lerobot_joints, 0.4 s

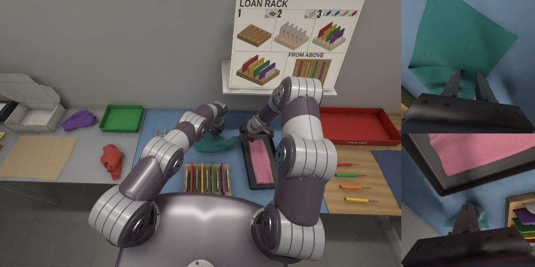R joints 4 52 19 89 45 21 -135, 496 -164 897, 10 25 -96, -99 4 -9, 2. L joints -24 89 7 33 -1 53 -101, 551 -29 821, -3 4 -100, 80 -59 -5, 36. Torso joints 813. Base. Head 5 57. Camera 14 4 1675, 54 4 -84, 8 -100 0
{"right_j1.pos": 4.2, "right_j2.pos": 51.7, "right_j3.pos": 18.8, "right_j4.pos": 89.2, "right_j5.pos": 45.4, "right_j6.pos": 21.3, "right_j7.pos": -135.1, "right_grip.pos": 2, "left_j1.pos": -24.4, "left_j2.pos": 88.7, "left_j3.pos": 7.2, "left_j4.pos": 33.2, "left_j5.pos": -1.4, "left_j6.pos": 53.5, "left_j7.pos": -101.2, "left_grip.pos": 38, "t1.pos": 813.0, "forward.pos": 0.0, "left.pos": 0.0, "turn_left.pos": 0.0, "pan.pos": 4.6, "tilt.pos": 57.2}

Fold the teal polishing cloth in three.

{"right_j1.pos": 4.2, "right_j2.pos": 51.7, "right_j3.pos": 18.8, "right_j4.pos": 89.2, "right_j5.pos": 45.4, "right_j6.pos": 21.3, "right_j7.pos": -135.2, "right_grip.pos": 0, "left_j1.pos": -24.4, "left_j2.pos": 89.3, "left_j3.pos": 7.0, "left_j4.pos": 32.8, "left_j5.pos": -1.4, "left_j6.pos": 53.5, "left_j7.pos": -101.2, "left_grip.pos": 38, "t1.pos": 813.0, "forward.pos": 0.0, "left.pos": 0.0, "turn_left.pos": 0.0, "pan.pos": 4.7, "tilt.pos": 57.2}
